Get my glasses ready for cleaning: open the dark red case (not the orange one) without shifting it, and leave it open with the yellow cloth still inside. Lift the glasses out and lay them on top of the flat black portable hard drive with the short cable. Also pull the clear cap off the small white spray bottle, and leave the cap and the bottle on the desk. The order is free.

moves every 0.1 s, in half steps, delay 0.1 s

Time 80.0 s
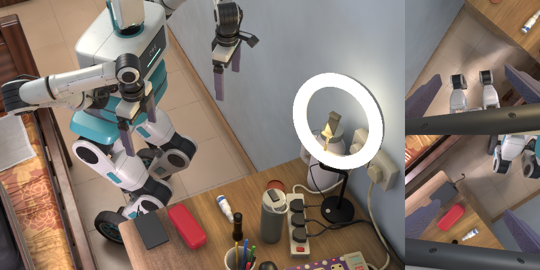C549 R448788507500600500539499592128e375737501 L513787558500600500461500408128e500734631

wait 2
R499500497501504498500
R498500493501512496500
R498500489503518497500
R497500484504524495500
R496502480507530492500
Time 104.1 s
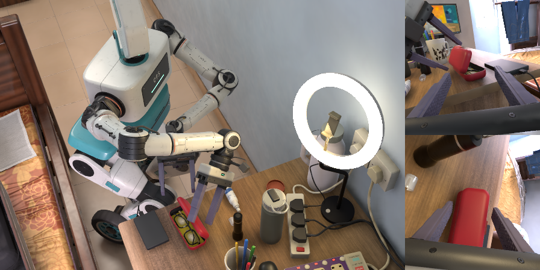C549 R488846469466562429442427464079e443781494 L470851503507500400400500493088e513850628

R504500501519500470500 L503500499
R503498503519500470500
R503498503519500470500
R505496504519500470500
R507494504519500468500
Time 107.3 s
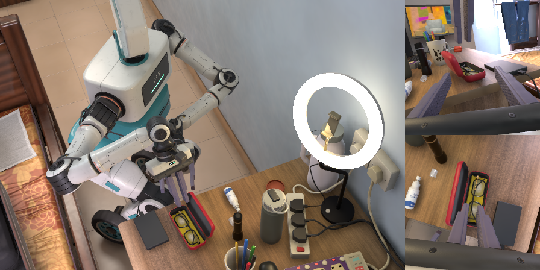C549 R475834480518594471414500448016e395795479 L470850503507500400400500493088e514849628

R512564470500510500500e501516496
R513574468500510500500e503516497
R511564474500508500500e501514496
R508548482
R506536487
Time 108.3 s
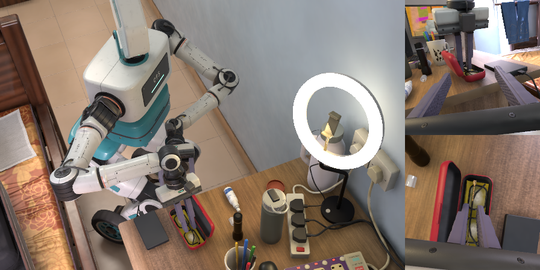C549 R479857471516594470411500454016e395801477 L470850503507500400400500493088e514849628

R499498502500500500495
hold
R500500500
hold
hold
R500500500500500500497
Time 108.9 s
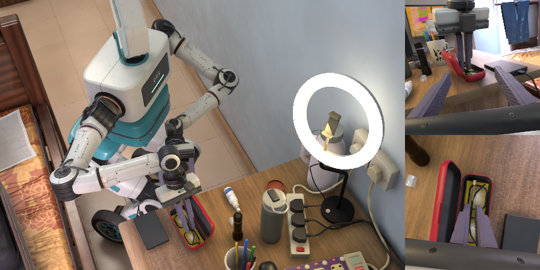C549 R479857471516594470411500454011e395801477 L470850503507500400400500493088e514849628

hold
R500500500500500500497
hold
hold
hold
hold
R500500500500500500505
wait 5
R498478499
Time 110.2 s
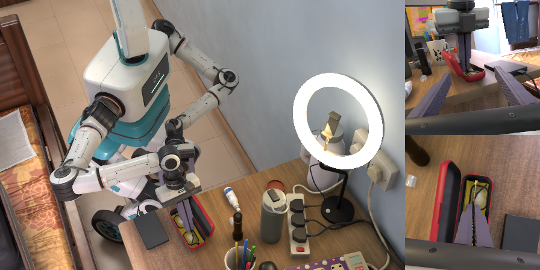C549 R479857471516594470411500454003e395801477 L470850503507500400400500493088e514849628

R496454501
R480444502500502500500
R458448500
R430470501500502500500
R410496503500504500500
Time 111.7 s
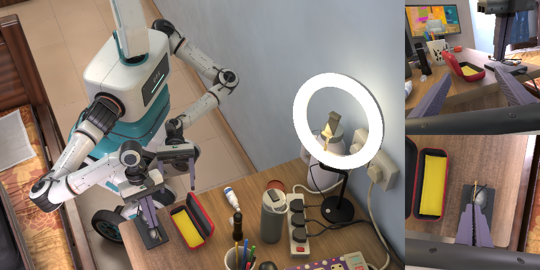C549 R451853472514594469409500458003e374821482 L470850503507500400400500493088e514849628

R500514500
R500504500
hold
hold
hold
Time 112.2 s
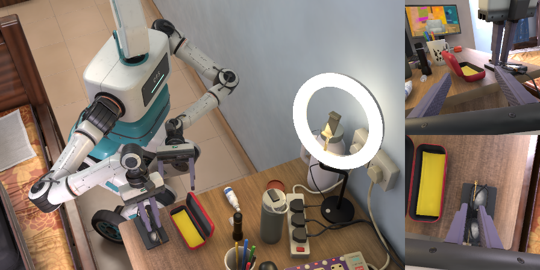C549 R451855472514594469409500458022e373822482 L470850503507500400400500493088e514849628

hold
hold
R499468502 L499496515
R498442506500500500503 L497494527
R498456506 L499494521
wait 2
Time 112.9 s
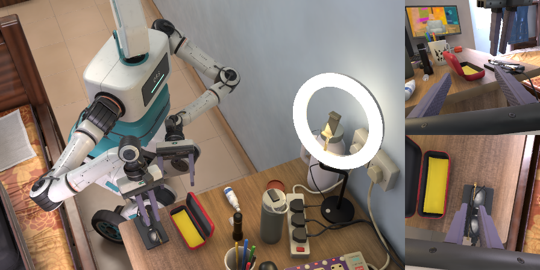C549 R451847473515594469409500458022e376819481 L469849507507500400400500493088e515850630

Re495494503 L500500500e500502500
Le501498498
hold
R501498498e495492503 Le500500500
Re493492502
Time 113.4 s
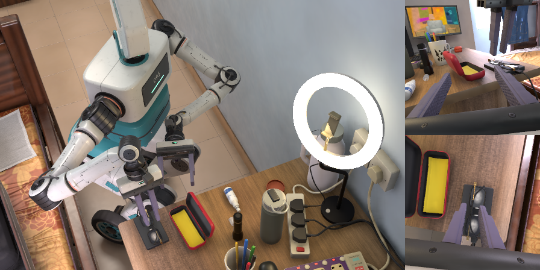C549 R451847472514594470409500458025e375818481 L469849507507500400400500493088e515849630

hold
Re493494502
hold
hold
hold
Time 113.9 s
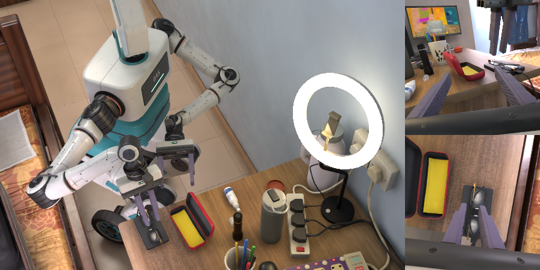C549 R451847472515594469409500458025e374815482 L469849507507500400400500493088e515849631

Re495488503 Le501500498
hold
Re492484504 Le501500498
hold
Re492490504
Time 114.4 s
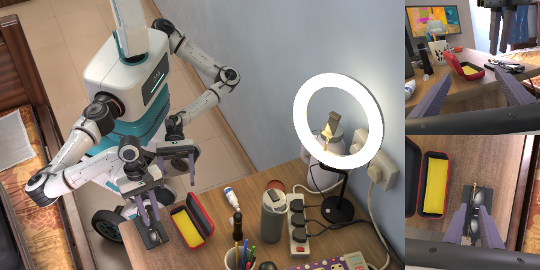C549 R451847472515594470409500458025e373813482 L469850507507500400400500493088e515849630

R500498500498500499500e492484506 Le501500498
Re489482507
Re494480506
Re491476508
Re489474509
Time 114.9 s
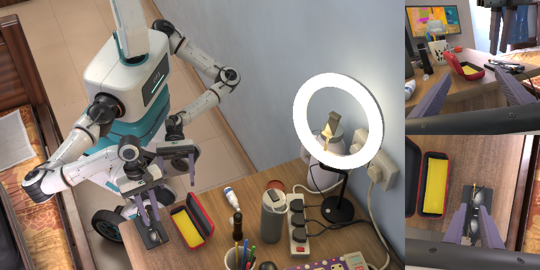C549 R451847472515594469409500458025e371810483 L469850507507500400400500493088e515849630

Re490472509
Re487466513
Re486458516
Re487448521
R497494503500500500517e485440526 L499500502
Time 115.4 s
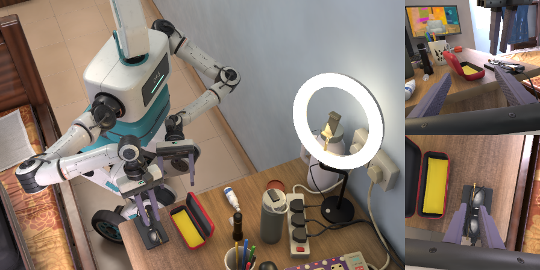C549 R451847472515594469409500458025e368801486 L469850507507500400400500493088e515849630

R488464523e485454525 L499498515
R480430546500500500535e485468520 L499494527
R474414557 L497492533
R473418554502500501500 L496492530
R482450534 L500496519
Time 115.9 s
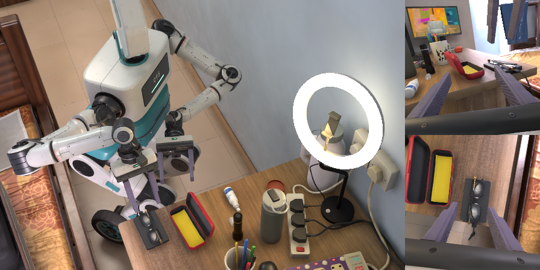C549 R447834481515594468409500458060e365789493 L469848512507500400400500493088e517849633

hold
hold
hold
hold
R500500500
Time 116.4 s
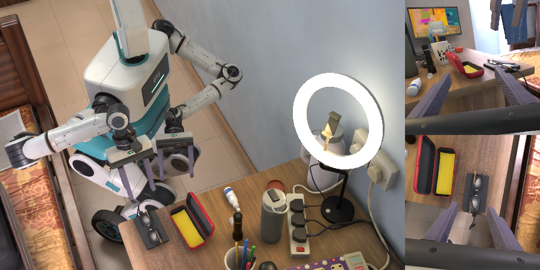C549 R445828485515594469409500458060e364786495 L469848514507500400400500493088e517849635

hold
hold
hold
hold
hold
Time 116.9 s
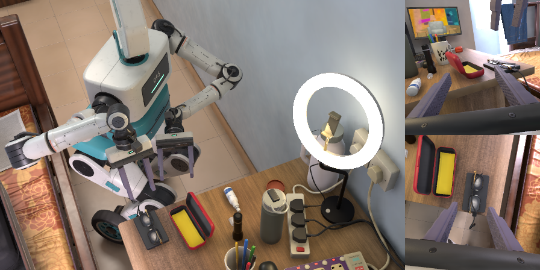C549 R445828485515594469409500458060e364786495 L469848514507500400400500493088e517849635

hold
hold
hold
hold
hold
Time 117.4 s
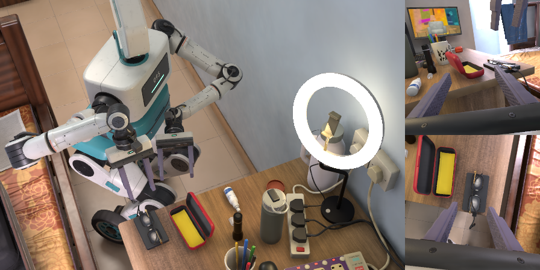C549 R445828485515594469409500458060e364786495 L469848514507500400400500493088e517849635

done
